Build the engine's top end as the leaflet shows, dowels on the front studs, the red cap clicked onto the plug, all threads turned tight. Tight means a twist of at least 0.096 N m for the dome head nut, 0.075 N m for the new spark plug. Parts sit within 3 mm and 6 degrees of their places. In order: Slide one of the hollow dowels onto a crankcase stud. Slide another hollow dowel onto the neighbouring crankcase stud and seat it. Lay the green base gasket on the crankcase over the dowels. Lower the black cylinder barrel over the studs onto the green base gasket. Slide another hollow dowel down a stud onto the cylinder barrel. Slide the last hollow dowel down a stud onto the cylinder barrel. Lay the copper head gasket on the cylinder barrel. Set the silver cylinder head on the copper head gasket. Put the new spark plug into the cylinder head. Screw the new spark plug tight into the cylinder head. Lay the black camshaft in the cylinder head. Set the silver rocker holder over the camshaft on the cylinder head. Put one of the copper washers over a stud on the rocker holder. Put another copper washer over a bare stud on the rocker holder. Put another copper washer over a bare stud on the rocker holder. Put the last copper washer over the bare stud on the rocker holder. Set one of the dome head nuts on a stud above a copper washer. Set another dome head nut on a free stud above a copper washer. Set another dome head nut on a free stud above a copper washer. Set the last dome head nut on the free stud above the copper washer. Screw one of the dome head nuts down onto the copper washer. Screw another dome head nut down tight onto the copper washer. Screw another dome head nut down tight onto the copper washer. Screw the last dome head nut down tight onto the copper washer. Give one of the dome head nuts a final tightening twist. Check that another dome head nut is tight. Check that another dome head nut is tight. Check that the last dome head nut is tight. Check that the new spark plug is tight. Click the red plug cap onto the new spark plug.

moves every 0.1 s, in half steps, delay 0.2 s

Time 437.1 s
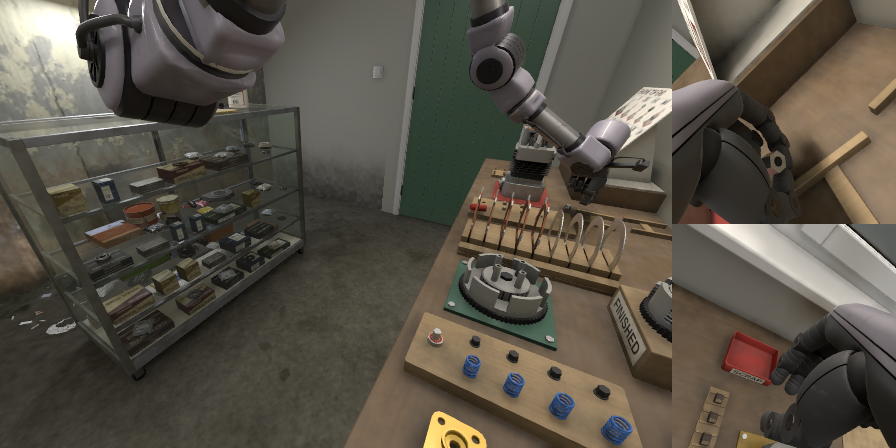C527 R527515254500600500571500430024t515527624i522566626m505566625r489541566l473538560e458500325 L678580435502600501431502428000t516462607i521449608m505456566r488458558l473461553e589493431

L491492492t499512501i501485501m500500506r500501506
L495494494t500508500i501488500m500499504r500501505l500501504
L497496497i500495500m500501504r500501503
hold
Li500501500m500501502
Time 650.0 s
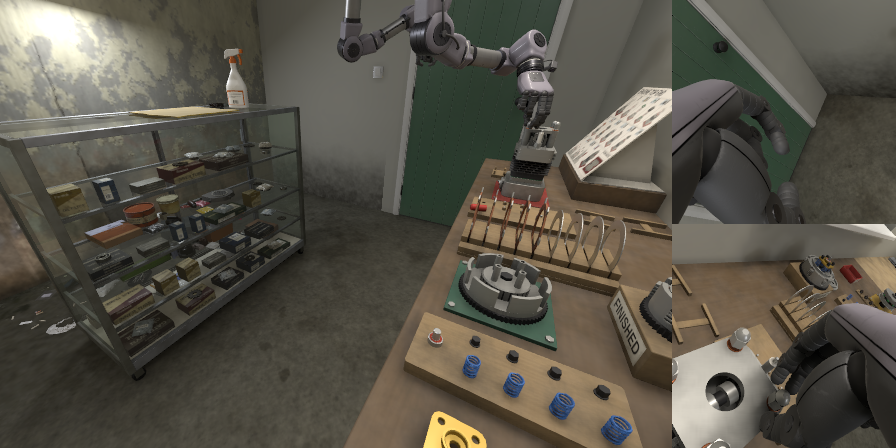C527 R643529468500600500497500400025t516527624i522567625m505566625r489540566l473538559e564474480 L605488634500600500406500467013t515473609i523434610m505457574r489460566l473463559e514472600

R498500499500398500500
R498500499501392498500
R500500500501392498500
R500498500501392498500
R500498500501390498500
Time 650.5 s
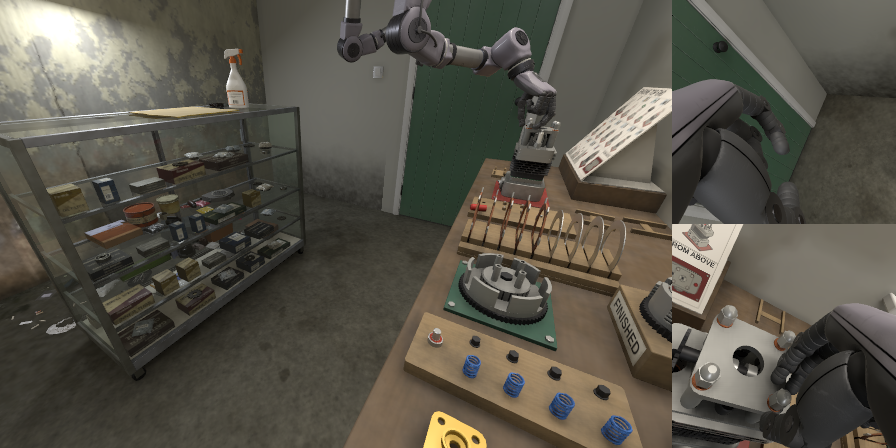C527 R643529468499600500582501442025t516527624i522567625m505567625r489540566l473538559e543473467 L605488634500600500406500467013t515473609i523434610m505457574r489460566l473463559e514472600

R498498499501390498500
R498500499503390499500
R499500497503390499500
R501498498502392501500
R501498498502390501500
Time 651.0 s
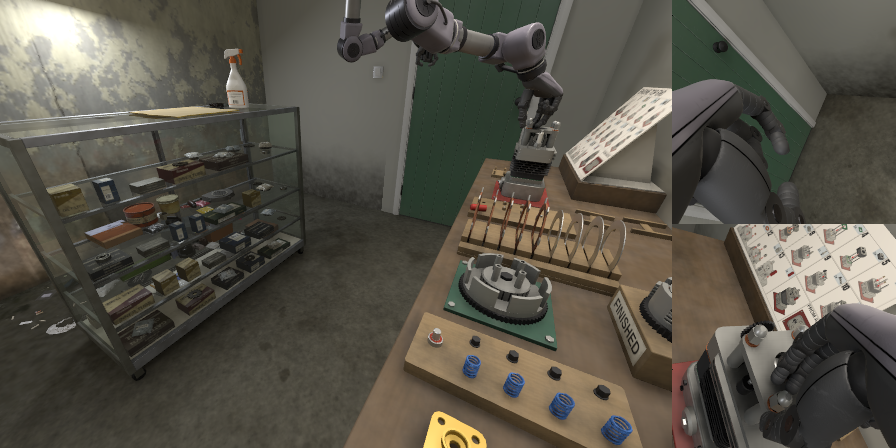C527 R643529468500600499595500530025t516527624i522567625m505567625r489540566l473538559e541468445 L605488634500600500406500467013t515473609i523434610m505457574r489460566l473463559e514472600

R500498500504392502500
R499498497504404502500
R500498500504422502500
R500498500502454501500
R500498500501484503500
